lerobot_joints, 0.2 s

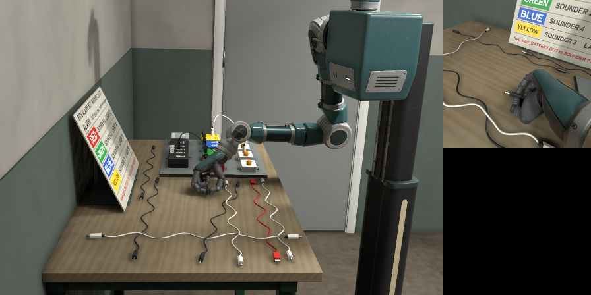R joints -19 14 8 110 39 -53 7, 413 -181 -9, 7 47 -88, 99 -14 0, 1, tips 18 35 106, 19 57 107, 6 44 66, -10 40 59, -21 40 53. Torso joints 809. Base. Camera 774 1261 591, -26 -92 -29, -97 26 3
{"j1.pos": -18.6, "j2.pos": 13.6, "j3.pos": 8.1, "j4.pos": 110.4, "j5.pos": 38.7, "j6.pos": -53.4, "j7.pos": 7.4, "grip.pos": 1, "thumb_x.pos": 18.1, "thumb_y.pos": 34.5, "thumb_z.pos": 105.8, "index_x.pos": 18.5, "index_y.pos": 56.8, "index_z.pos": 107.4, "middle_x.pos": 6.4, "middle_y.pos": 43.6, "middle_z.pos": 65.8, "ring_x.pos": -9.6, "ring_y.pos": 40.4, "ring_z.pos": 59.0, "little_x.pos": -21.3, "little_y.pos": 40.1, "little_z.pos": 53.3, "t1.pos": 809.0, "forward.pos": 0.0, "left.pos": 0.0, "turn_left.pos": 0.0}

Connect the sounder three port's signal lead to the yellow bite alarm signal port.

{"j1.pos": -18.4, "j2.pos": 14.6, "j3.pos": 9.1, "j4.pos": 115.5, "j5.pos": 37.3, "j6.pos": -58.4, "j7.pos": 10.2, "grip.pos": 0, "thumb_x.pos": 18.2, "thumb_y.pos": 36.5, "thumb_z.pos": 104.8, "index_x.pos": 18.6, "index_y.pos": 54.6, "index_z.pos": 106.2, "middle_x.pos": 6.4, "middle_y.pos": 44.6, "middle_z.pos": 64.8, "ring_x.pos": -9.6, "ring_y.pos": 41.0, "ring_z.pos": 58.2, "little_x.pos": -21.3, "little_y.pos": 41.0, "little_z.pos": 52.7, "t1.pos": 809.2, "forward.pos": 0.0, "left.pos": 0.2, "turn_left.pos": 0.0}
